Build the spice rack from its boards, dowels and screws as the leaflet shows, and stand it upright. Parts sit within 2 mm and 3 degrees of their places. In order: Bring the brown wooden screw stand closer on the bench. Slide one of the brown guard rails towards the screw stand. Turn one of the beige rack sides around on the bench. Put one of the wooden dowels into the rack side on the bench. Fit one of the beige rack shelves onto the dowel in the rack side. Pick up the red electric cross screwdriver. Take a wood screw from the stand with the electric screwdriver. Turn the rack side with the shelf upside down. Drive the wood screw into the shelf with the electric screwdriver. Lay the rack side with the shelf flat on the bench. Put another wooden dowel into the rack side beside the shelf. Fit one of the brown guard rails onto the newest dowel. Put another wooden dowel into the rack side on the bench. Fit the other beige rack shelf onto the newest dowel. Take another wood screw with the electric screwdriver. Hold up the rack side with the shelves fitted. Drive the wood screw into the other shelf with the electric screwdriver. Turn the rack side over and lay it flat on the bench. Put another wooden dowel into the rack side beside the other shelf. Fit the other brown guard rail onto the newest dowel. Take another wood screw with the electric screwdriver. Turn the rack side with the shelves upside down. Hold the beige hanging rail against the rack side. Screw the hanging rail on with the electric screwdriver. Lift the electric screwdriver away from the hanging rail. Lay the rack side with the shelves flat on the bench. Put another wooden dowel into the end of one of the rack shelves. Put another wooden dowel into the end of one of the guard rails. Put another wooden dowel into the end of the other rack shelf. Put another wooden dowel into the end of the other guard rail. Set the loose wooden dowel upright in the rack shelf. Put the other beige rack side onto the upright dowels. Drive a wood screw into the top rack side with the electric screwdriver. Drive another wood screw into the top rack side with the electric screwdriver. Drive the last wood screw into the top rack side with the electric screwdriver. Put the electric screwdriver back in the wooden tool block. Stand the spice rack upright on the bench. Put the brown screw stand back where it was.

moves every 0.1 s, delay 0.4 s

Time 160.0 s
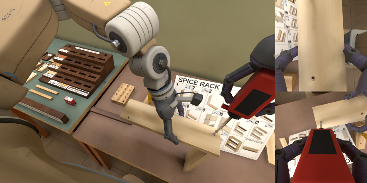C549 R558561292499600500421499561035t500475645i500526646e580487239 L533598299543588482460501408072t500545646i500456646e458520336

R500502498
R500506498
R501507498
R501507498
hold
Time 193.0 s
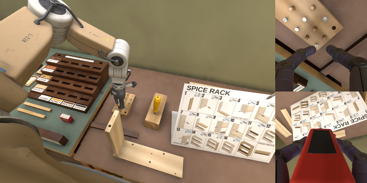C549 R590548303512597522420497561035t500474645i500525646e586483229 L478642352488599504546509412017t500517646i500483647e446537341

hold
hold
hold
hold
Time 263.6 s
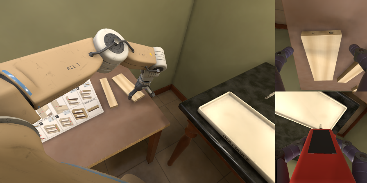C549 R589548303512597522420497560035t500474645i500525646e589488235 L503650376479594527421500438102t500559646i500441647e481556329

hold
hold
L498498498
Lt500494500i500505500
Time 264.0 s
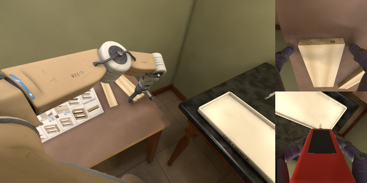C549 R589548303512597522420497560035t500474645i500525646e589488235 L503655376479594527421500438102t500559646i500441647e483561327

hold
Li500505500
Li500505500
Li500505500
Lt500499500i500505500
Lt500497500i500505500
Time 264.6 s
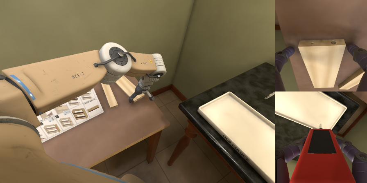C549 R589548303512597522420497561035t500474645i500525646e589488235 L503655376480594527421500438092t500554646i500445647e483561327

Lt500496500i500505500
Li500505500
Lt500497500i500505500
Lt500497500i500505500
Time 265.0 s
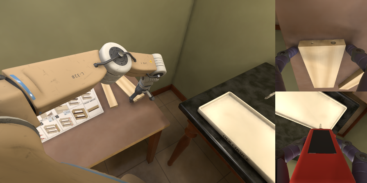C549 R589548303512597522420497560035t500474645i500525646e589488235 L503655376480594527421500438085t500552646i500450647e483561327

Lt500497500i500501500
Lt500485500i500523497
Lt500468495i500546487
Lt500456488i500561473
Lt500456488
Lt500454486i500562471
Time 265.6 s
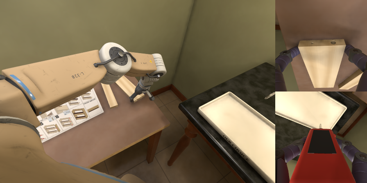C549 R589548303512597522420497561035t500474645i500525646e589488235 L503655376480594527421500438076t500548646i500455646e483561327

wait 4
L497497497
hold
hold
L498498498
hold
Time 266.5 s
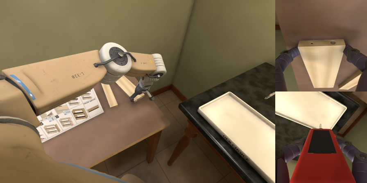C549 R589548303512597522420497561035t500474645i500525646e589488235 L503655376480594527421500438072t500546646i500457646e482561327

L498497498
L497492500
L494485503
L492477506
L490471508
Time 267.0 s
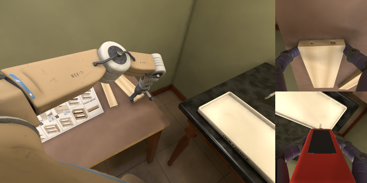C549 R589548303512597522420497561035t500474645i500525646e589488235 L503655376480594527421500438072t500546646i500457646e482560327

L489469508
L489472508
L492478506
L494484503
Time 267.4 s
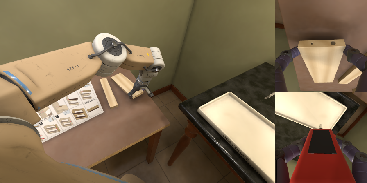C549 R589548303512597522420497560035t500474645i500525646e589488235 L501647379480594527421501439072t500546646i500457646e478554331

L497490501
hold
hold
hold
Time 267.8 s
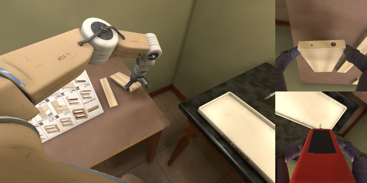C549 R589548303512597522420497560035t500474645i500525646e589488235 L498638383480594527421501439072t500546646i500457646e474547334

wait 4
R499497498 L500497498
R499493498e497496502 L500493498e506503497
R500488498e498490502 L499487498e504499497
R500483497e498485502 L498482498e504493497
R500478497e497482503 L498477497e504487497
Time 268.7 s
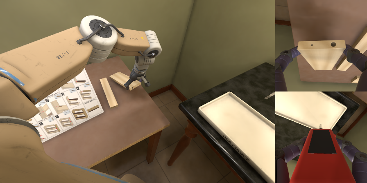C549 R589548303512597522420497560035t500474645i500525646e589488235 L498637383480594527421500439072t500546646i500457646e474547334

R499473497e495479503 L499473497e504483497
R499472498e494478503 L498471497e504482497
R500472498e495478503 L499472497e504481497
R500476498e497480503 L499476497e505482496
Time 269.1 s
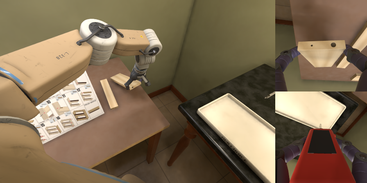C549 R589548303513597522420497560035t500474645i500525646e588487235 L498637384480594527421500438072t500546646i500457646e474548334

R499478498e498481503 L499477497e506483496
R499478498e498481503 L499477497e506483496
R500477498e498480503 L498476497e505482497
R500476498e498479503 L498475497e505481497
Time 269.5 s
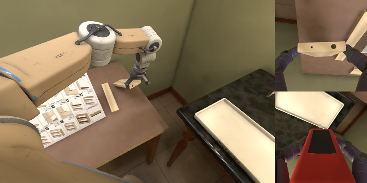C549 R589546304512597522420497561035t500474645i500525646e587486235 L498635384480594527421500438072t500546646i500457646e474549334

R499476497e498479503 L498475497e506481496
R499477497e498480503 L499477497e506482496
R500477498e498481503 L499476497e506482497
R500476498e497480503 L499475497e505481497
